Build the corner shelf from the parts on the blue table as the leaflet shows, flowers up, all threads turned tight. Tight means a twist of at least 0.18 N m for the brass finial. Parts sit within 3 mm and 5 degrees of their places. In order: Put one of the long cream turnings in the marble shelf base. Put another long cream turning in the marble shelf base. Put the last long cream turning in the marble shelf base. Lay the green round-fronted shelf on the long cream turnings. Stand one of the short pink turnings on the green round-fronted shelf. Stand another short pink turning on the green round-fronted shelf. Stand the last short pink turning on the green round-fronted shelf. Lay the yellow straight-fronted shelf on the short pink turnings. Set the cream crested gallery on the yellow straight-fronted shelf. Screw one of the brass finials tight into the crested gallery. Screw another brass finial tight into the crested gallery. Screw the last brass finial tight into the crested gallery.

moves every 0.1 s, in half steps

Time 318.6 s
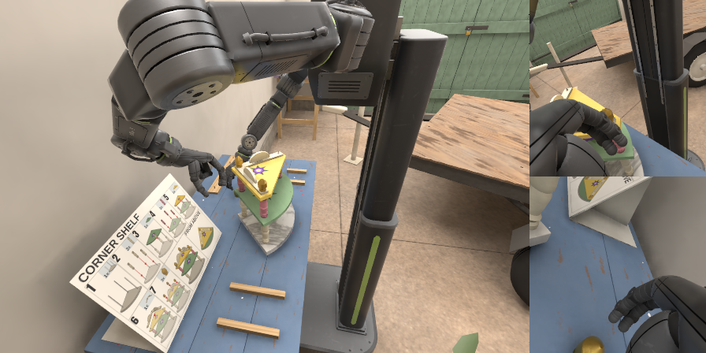C534 R461669485500600500423500436039t513514604i520566605m505565605r492534556l482533550e523571524 L466590374535591475441500419040t513487604i520435606m505434605r492466556l482467550e479511324

R501546497
R504540499
R504526500
hold
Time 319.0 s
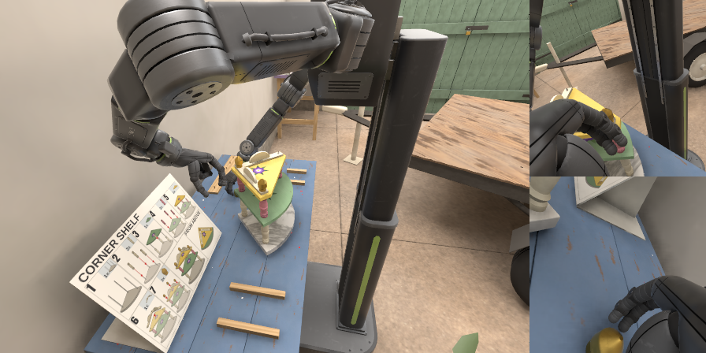C534 R461676485500600500423500436039t513514604i520566605m505565605r492534556l482533550e525577515 L466590374535591475441500419040t513487604i520435606m506434605r492466556l482467550e479511324

hold
Rt500503500i500497500m500497500
Rt500505500i500495500m500495500
Ri500495500m500495500
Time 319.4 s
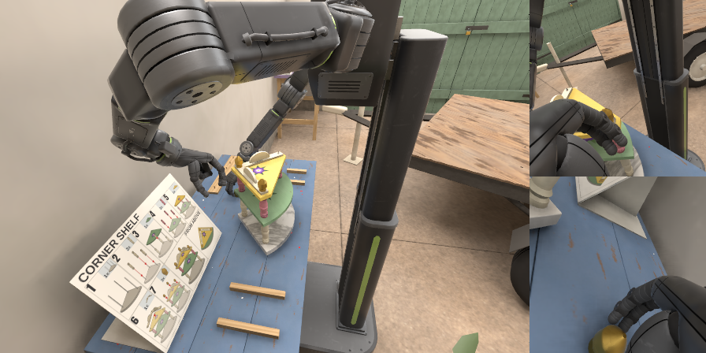C534 R461677485500600500423500436035t513516604i520563605m505563606r492534556l482533550e525578515 L466590374535591475441501419040t513487604i520435606m506434605r492466556l482467550e479511324

Rt500504500i500495500m500495500
Rt500503500i500495500m500494500
Rt500503500i500495500m500494500
Rt500503500i500495500m500494500
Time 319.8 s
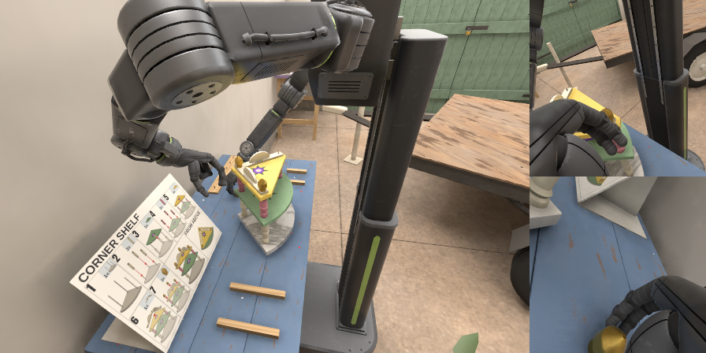C534 R461677485500600501423500436024t513520604i520557605m505556606r492534556l482533550e525578515 L466590374535591475441501419040t513487604i520435606m506434605r492466556l482467550e479511324

Rt500504500i500495500m500494500
Rt500502500i500499500m500498499
Rt500507499i500498499m500497498r500500498l500500499
Rt501512497i499496498m500496497l501500498
Rt501513497m500495498r500500497
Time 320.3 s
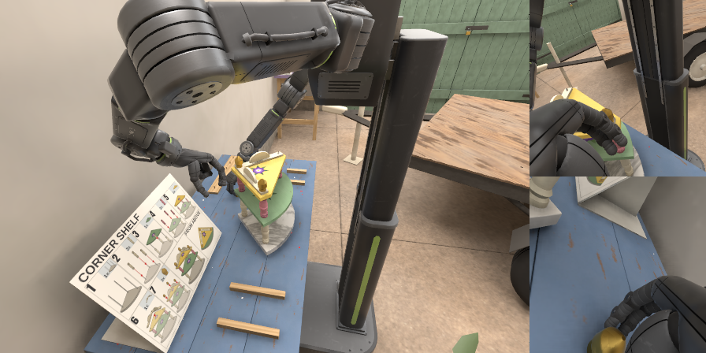C534 R461677485500600501423500436022t513520604i520555605m505554605r492534554l482533550e525578515 L466590374535591475441501419040t513487604i520435606m506434605r492466556l482467550e479511324

Rt501513497i499494499m500493498l501500498
Ri499493499r500500498l501500498
Rr500500498
Rr500500498l500500498
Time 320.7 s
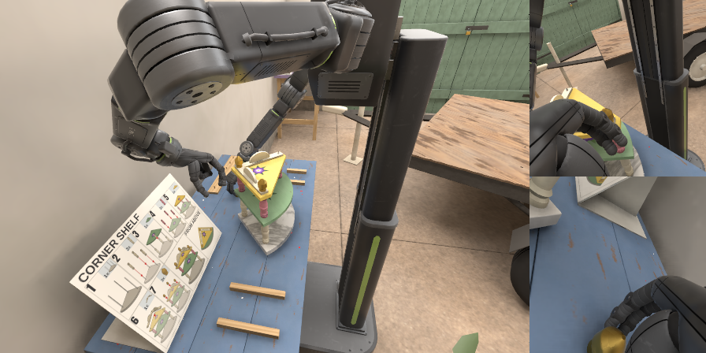C534 R461677485500600501423500436021t513521604i520555606m506554606r492534551l483533547e525578515 L466590374535591475441501419040t513487604i520435606m506434605r492466556l482467550e479511324

hold
Rr500500498l500500498
hold
R502488499r500500498l500500498
R500470500e482470539
R502442499500496500500e473444565
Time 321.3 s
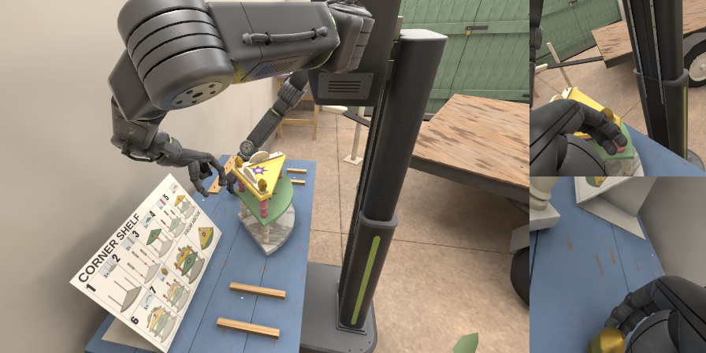C534 R460675485500600501423500436021t513521604i520555606m506554606r492534549l482533544e524576517 L466590374535591475441501419040t513487604i520435606m506434605r492466556l482467550e479511324

R510416498499488498500r499501499l500501499e484432583
R518402496499478498500e496434581
R525404493499466498500
R528412490499456498500
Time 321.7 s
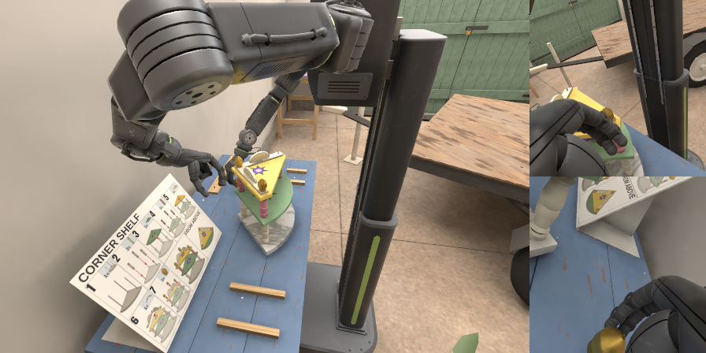C534 R462661485500600501431501428021t513521604i520555606m506554606r491535548l482534543e522565530 L466590374535590475441501419040t513487604i520435606m506434605r492466556l482467550e479511324

R529420487497452499500r500501499l500501500
R529424487497450499500
R527426488497450499500
R526426488497450499500
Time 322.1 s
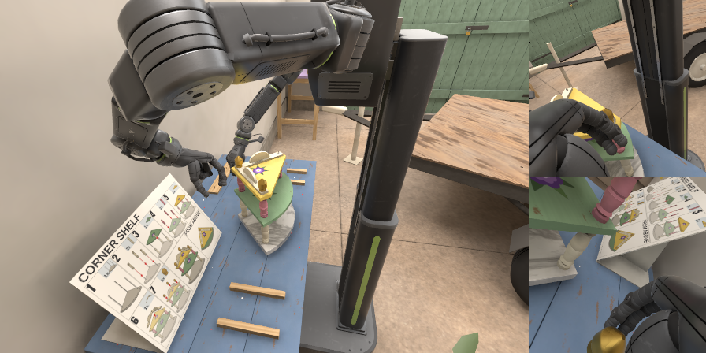C534 R466648483500600501453501412021t513521604i520555606m506554606r491535547l482535543e523558537 L466590374535591475441501419040t513487604i520435606m506434605r492466556l482467550e479511324

R526428490499450498500
R526428490500448500500
R526428490500448500500
R526428488497450499500
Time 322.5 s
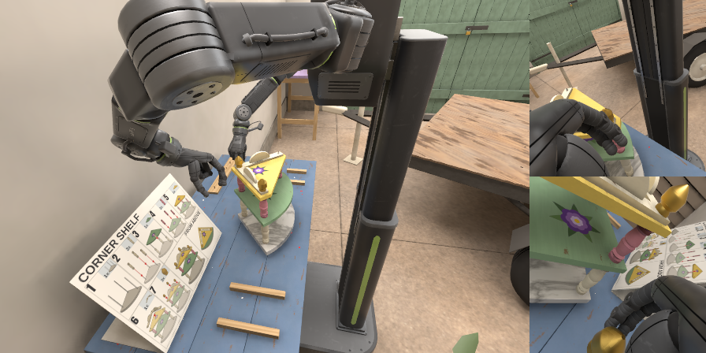C534 R471636481500600501481501402021t513521604i520555606m506554606r491535547l482535543e523553541 L466590374535591475441501419040t513487604i520435606m506434605r492466556l482467550e479511324

R526428488499450498500e485468512
R526428488499450498500e482468509
R525430487499450498500e481470505
R524430485499450498500e479472501
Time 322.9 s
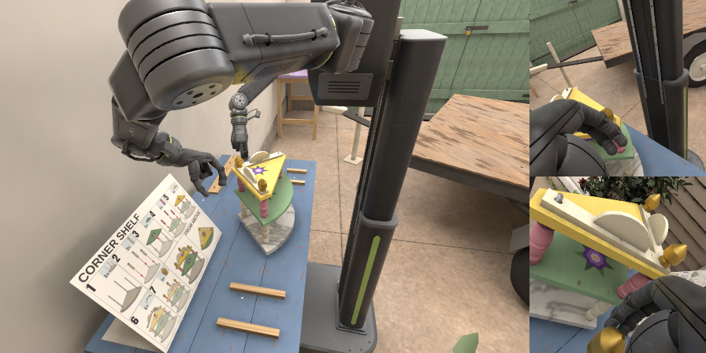C534 R475624479500600501510501400021t513521604i520555606m506554606r491535547l482535543e521547543 L466590374535591475441501419040t513487604i520435606m506434605r492466556l482467550e479511324

R524430485499448498500
R523430481499448498500
R522432479499450498500
R521432475499450498500e462470490
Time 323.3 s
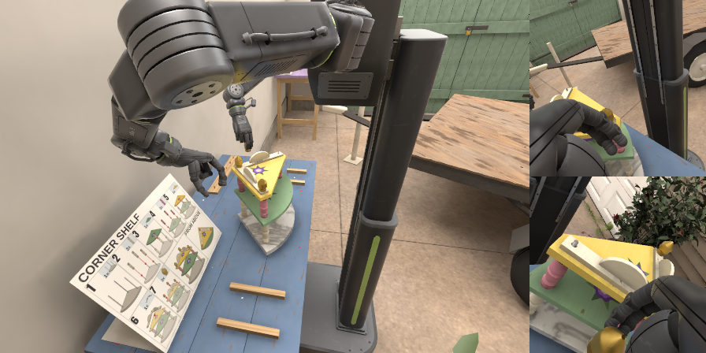C534 R478613476500600501538501408021t513521604i520555606m506554606r491535547l482535543e518543543 L466590374535591475441500419040t513487604i520435606m506434605r492466556l482467550e479511324

R520432473499450498500e459470487
R519434472500450500500e453464483
R518434468500450500500e447456477
R517436464499448498500e438444470
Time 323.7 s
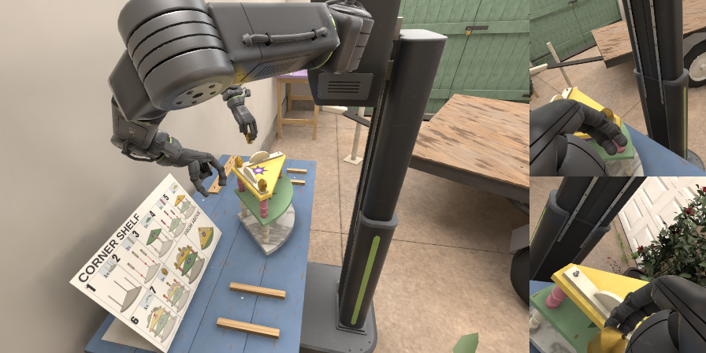C534 R481603472500600501560501420021t513521604i520555606m506554606r491536547l482535543e511537541 L466590374535591475441500419040t513487604i520435606m506434605r492466556l482467550e479511324

R514436458499448498500e433438463
R512438453499450498500e430432454
R510438447499450498500e428428443
R508440442499450498500e428428431
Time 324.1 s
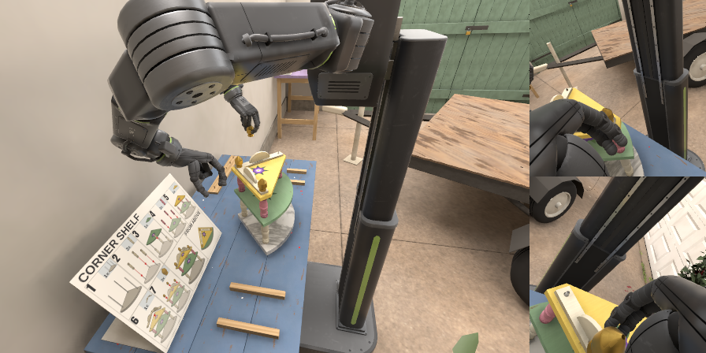C534 R483592464500600501583500444021t513521604i520555606m506554606r491536547l482535543e499526534 L466590374535590475441500419040t513487604i520435606m506434605r492466556l482467550e479511324

R505444434500450500500e430428419
R505450432500452500500e434426407 Le497496503
R505456432500452500500e440430401
R508464440499452498500e451434403
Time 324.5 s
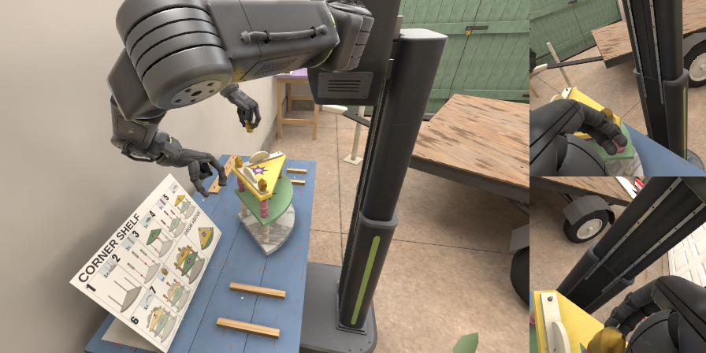C534 R484583452500600501596500470021t513521604i520555606m506554606r491536547l482535543e488513519 L466590374535590475441501419040t513487604i520435606m506434605r492466556l482467550e479510324

R511472449497452499500e464440409
R517484464498452501500e473460422
R521494477498450501500e481466432
R526504490500450500500e486476444
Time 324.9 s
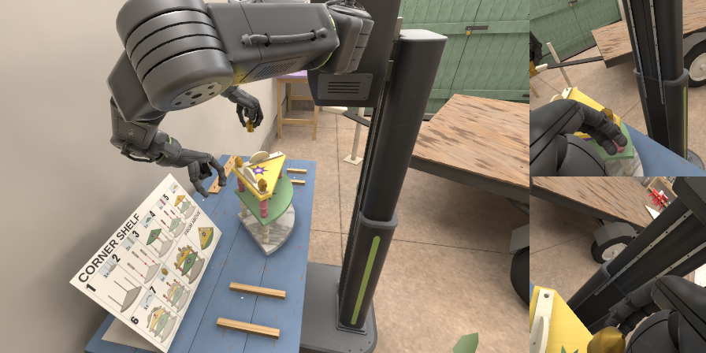C534 R486580445500600500600500499021t513521604i520555606m506554606r491536547l482535543e482505505 L466590374535591475441501419040t513487604i520435606m506434605r492466556l482467550e479511324

R530514502500452500500e489482453
R536522512500452500500e493478458
R539530524500452500500e495482463
R544538537500450500500e496496478
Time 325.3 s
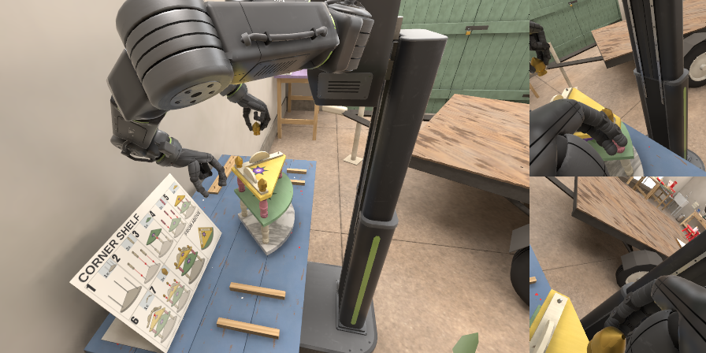C534 R491583446500600500596500528021t513521604i520555606m506554606r491536547l482535543e481501498 L466590374535591475441501419040t513487604i520435606m506434605r492466556l482467550e479511324

R547546547500450500500e496510489
R552552553500452500500e496518495
R553556557500452500500e495520493
R554558559500452500500
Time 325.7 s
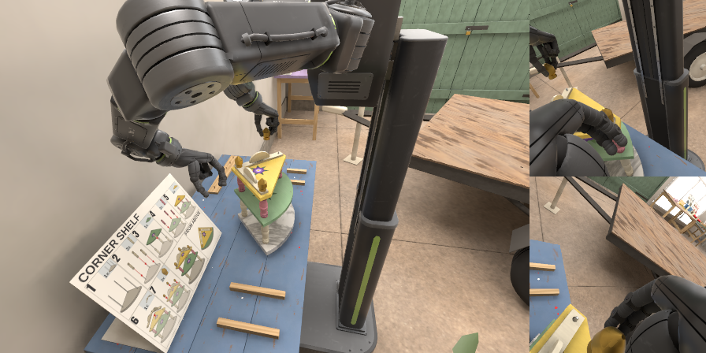C534 R499592454500600500584500554021t513521604i520555606m506554606r491536547l482535543e480503496 L466590374535591475441501419040t513487604i520435606m506434605r492466556l482467550e479511324

R554558561500450500500e496536500
R550552554500456500500e496536495
R543544546500462500500
R530530534500474500500
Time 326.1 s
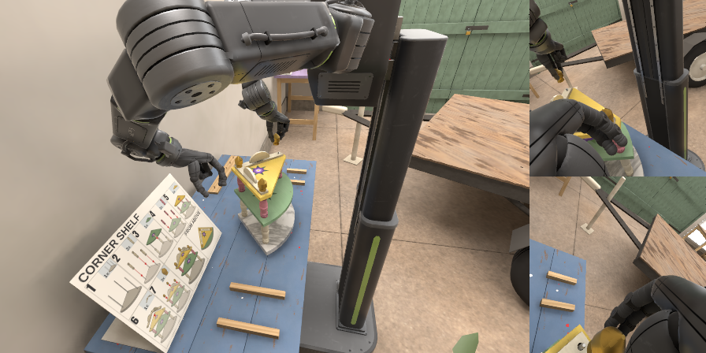C534 R507602463500600500567500574021t513521604i520555606m506554606r491536547l482535543e479508496 L466590374535591475441501419040t513487604i520435606m506434605r492466556l482467550e479511324

R518516519
hold
hold
hold
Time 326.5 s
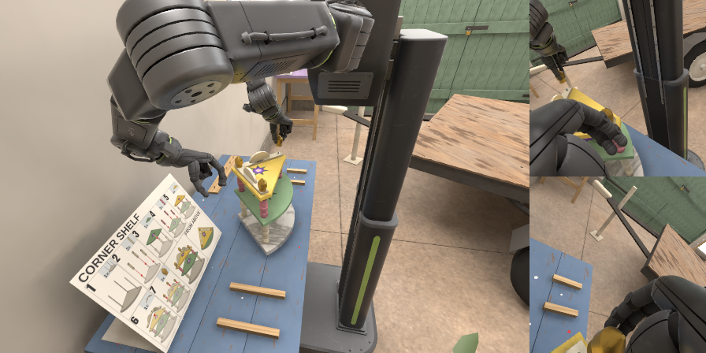C534 R509604465500600500562500578021t513521604i520555606m506554606r491536547l482535543e479510495 L466590374535591475441501419040t513487604i520435606m506434605r492466556l482467550e479511324

hold
hold
R503500503
R504500505
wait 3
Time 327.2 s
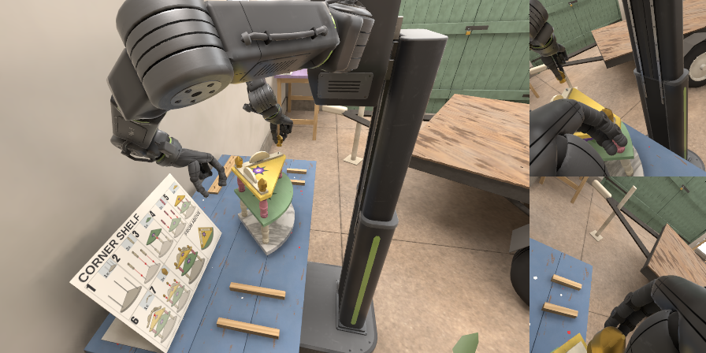C534 R509604466500600500562500578021t513521604i520555606m506554606r491536547l482535543e479510495 L466590374535591475441501419040t513487604i520435606m506434605r492466556l482467550e479511324

R500512500
R500526500
R500532500
R500530500
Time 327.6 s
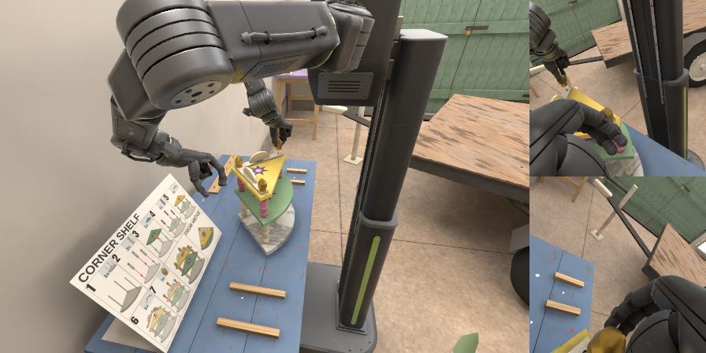C534 R509608465500600500562500578021t513521604i520555606m506554606r491536547l482535543e479513495 L466590374535591475441501419040t513487604i520435606m506434605r492466556l482467550e479511324

R501524502
R501520502
hold
hold
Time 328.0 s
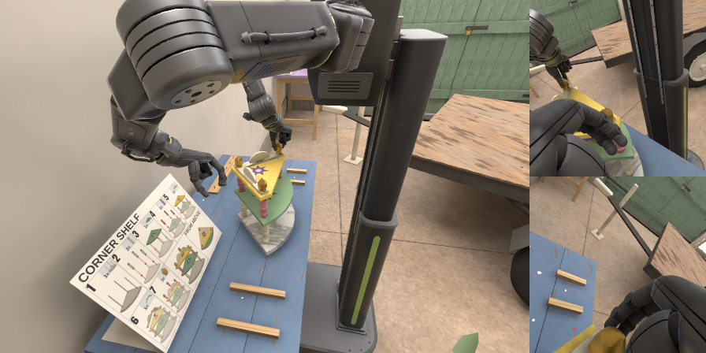C534 R508611465500600500562500578021t513521604i520555606m506554606r491536547l482535543e479516494 L466590374535591475441501419040t513487604i520435606m506434605r492466556l482467550e479511324

R503502501
R503500501
hold
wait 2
R501498502500514500500
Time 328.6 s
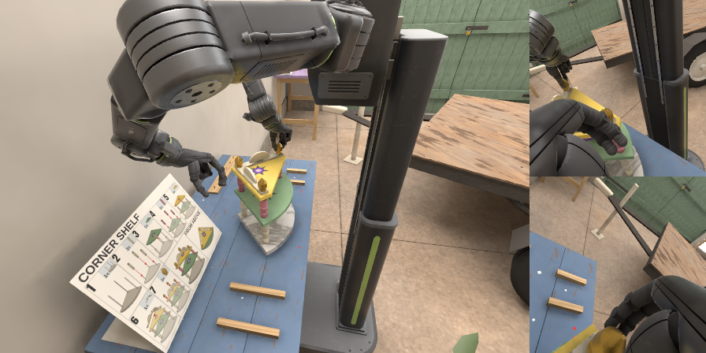C534 R508611465500600500562500578021t513521604i520555606m506554606r491536547l482535543e479516494 L466590374535591475441501419040t513487604i520435606m506434605r492466556l482467550e479511324

R500498500500534500500e508514540
R500498500501568502500e520530584
R501500502501598502500e535542613
R501500504500618500500
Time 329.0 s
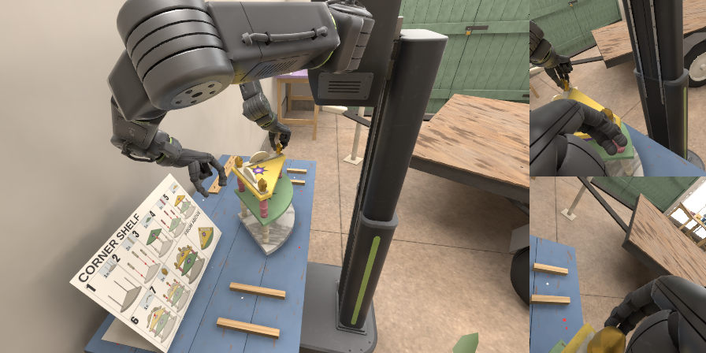C534 R508611465500600500584500554021t512522604i520556606m506555606r491536547l482535543e482520505 L466590374535591475441501419040t513487604i520435606m506434605r492466556l482467550e479511324

R501500502500626500500e560534629
R501498502498630501500e576534632
R501498504498630501500t504511497m499492497r500501499
R501500504498630501500
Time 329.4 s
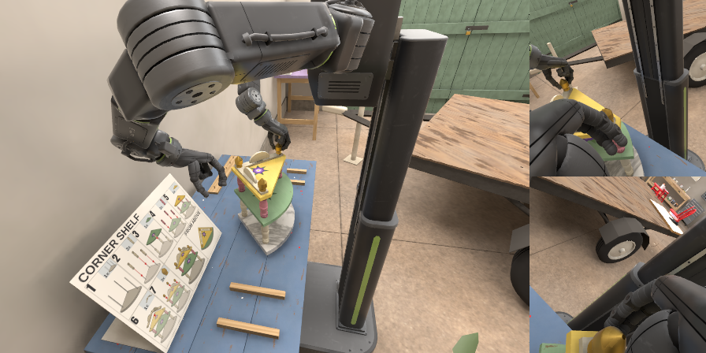C534 R508611465500600500598500482021t512522604i520555606m506555606r491536547l482535543e493526526 L466590374535591476441501419040t513487604i520435606m506434605r492466556l482467550e479511324

R501500504500630500500e601522606
R501498502500630500500
R503498503498624501500e611526583
R503498503498594501500
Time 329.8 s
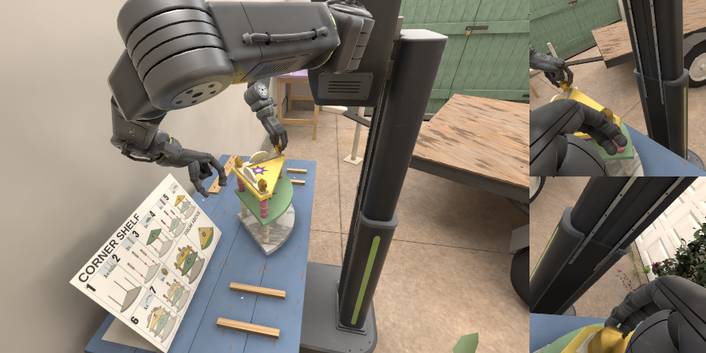C534 R508612465500600501560501420021t513522604i520556606m505555606r492536547l482535543e509529542 L466590374535591476441501419040t513487604i520435606m506434605r492466556l482467550e479511324

R503498503498554501500t501508498i500494498m500495498
R503498501498504501500t501503499i500498499m500498499
R503500501500462500500t500499500i500501500m500501500
R503500501500422500500t501498500i499501500m500501500
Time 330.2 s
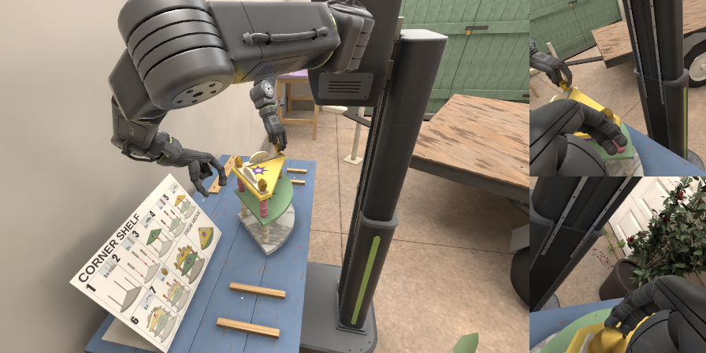C534 R508612465500600500548500412022t513521604i520557606m505556606r492536547l482535543e514530545 L466590374535591475441501419040t513487604i520435606m506434605r492466556l482467550e479511324

R503498501500396500500t500498500i499502500m500502500
R503498501500380500500t500497500i500502500m500502500
R503498501500374500500t500496500i500504500m500503499e413502415
R502498499500372500500t500498500
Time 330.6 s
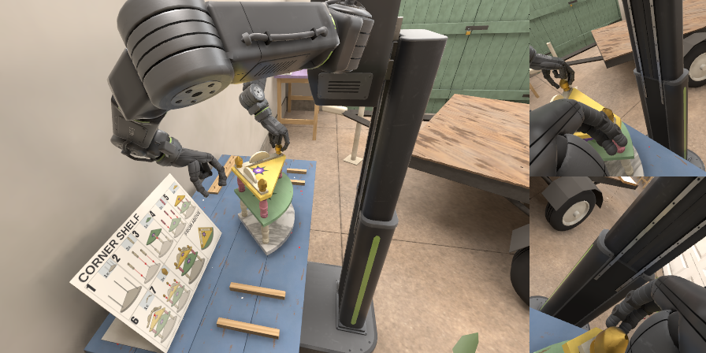C534 R508612466500600500591500459028t513518604i520559606m505559606r492536547l482535543e501531535 L466590374535591475441500419040t513487604i520435606m505434605r492466556l482467550e479511324

R501498497500372500500i500503500m500502500r500500501e411480392
R501498497502372499500m500502500l500499503e409458374
R500498500502372499500i500500499r500498505e417446367
R501498502502372499500i500499500r500499503l501498503
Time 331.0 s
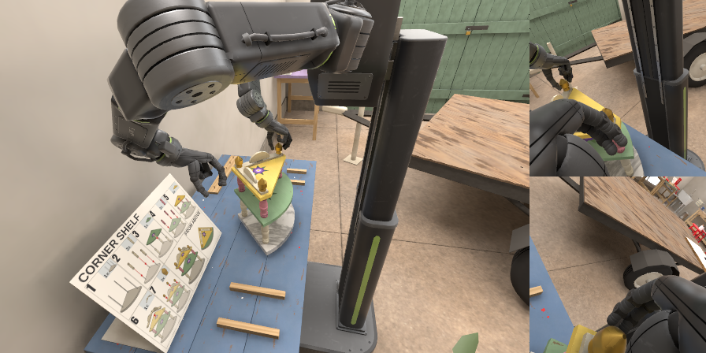C534 R508611465500600499594500533032t513517604i520562606m505562606r492536549l482534545e487526515 L466590374535591475441500419040t513487604i520435606m505434605r492466556l482467550e479511324

R503498501502370499500i500499500m501500500r500498505l501499504e449460367
R503500503503370501500r500499504e460460368
R503500503503376501500t500502501i500497500m500497500r500499504l500500503e473474386
R503500503502406499500t500504501i500494500m500494500
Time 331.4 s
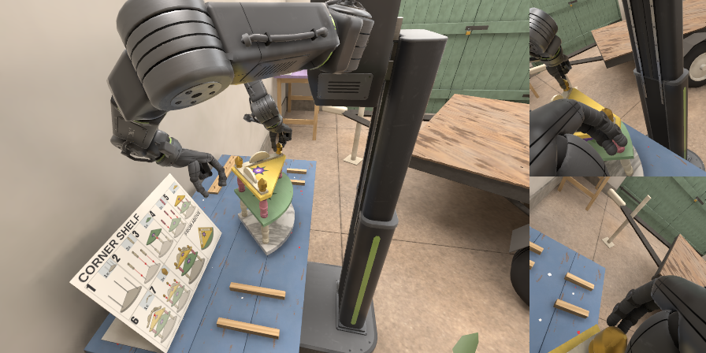C534 R508612465500600500546500589031t513518604i520561606m505561606r492534554l482533549e479520495 L466590374535591475441501419040t513487604i520435606m506434605r492466556l482467550e479511324

R503500501500440500500t500504500i500494500e496504465
Rt500506500i500494500m500494500r500500501
Rt500506500i500498500m500499500
R501500502501496502500t500504499i500497499m500498499
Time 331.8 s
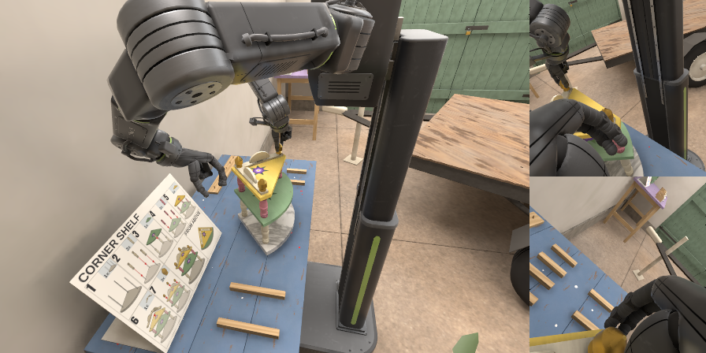C534 R508611466500600500522500598022t513521605i520556606m505556606r492534555l482533550e479521490 L466590374535591475441500419040t513487604i520435606m506434605r492466556l482467550e479511324

Rt500509497i499495498m500496498r500500498l500500499
R503500501t500513496i499493498m500493497l501500498
Rr500500497
R503498503500526500500m500494498l501500498e500492513
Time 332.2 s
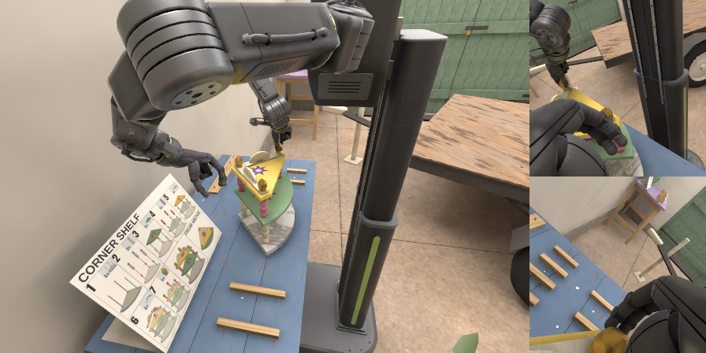C534 R508612465500600501521499598021t513522604i520555605m505556605r492534554l482533549e479521490 L466590374535591475441501419040t513487604i520435606m506434605r492466556l482467550e479511324

R503498503500570500500r500500498l501500498e504486533
R503498501498608501500r500500498
R503500501498630501500t502512497r500500498l500500498
R503500501498638501500
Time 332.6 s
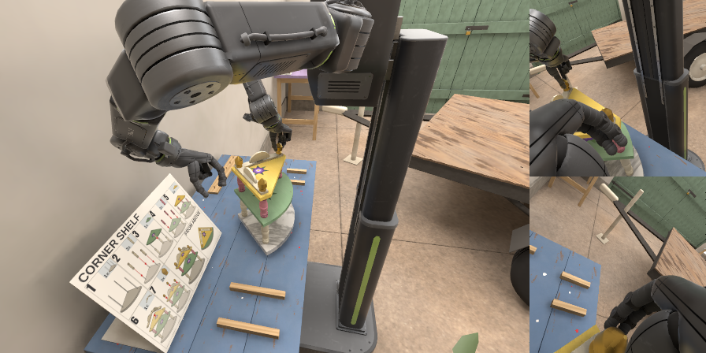C534 R508612466500600500567500575021t512522604i520555605m506556605r492533551l483533546e480520499 L466590374535591475441501419040t513487604i520435606m506434605r492466556l482467550e479511324

R503500501500640500500r500500498l500500498
R503498501500640500500e561530631
R502498499500640500500e582540640
R503500501498642501500r500501498l500501499
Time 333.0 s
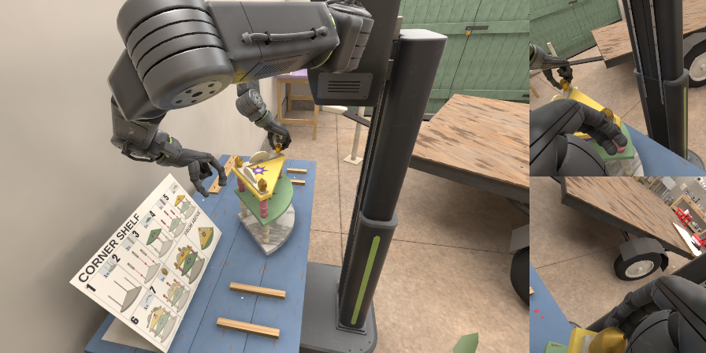C534 R508612465500600501600500501021t513522604i520555606m506556605r492533549l482533544e489525521 L466590374535591475441501419040t513487604i520435606m506434605r492466556l482467550e479511324

R503500501498642501500
R503500501498640501500e607516610
R501500502500640500500e613516597
R501498502498618501500
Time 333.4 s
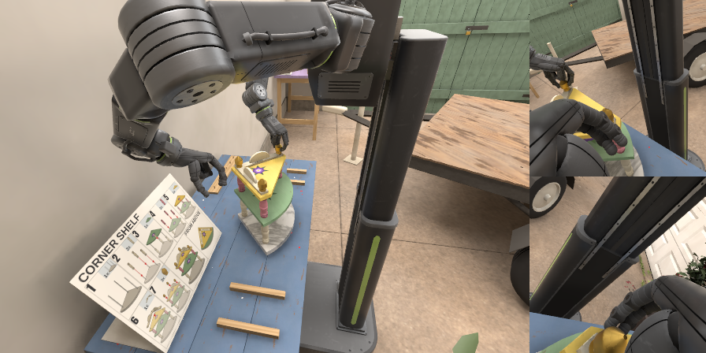C534 R508612466500600501568501427021t513522604i520555606m506556605r492534548l482534544e507529540 L467590374535591475441501419040t513487604i520435606m506434605r492466556l482467550e479511324

R501498502498580501500r499501499l500501499
R500498500498528501500t501506499i499497499m500496499r500501500
R500498500498482501500t500499500i500499500m500499500r500499500l500500501
R500500500501440502500t500499500i500501500m500501500r500499500l500499501
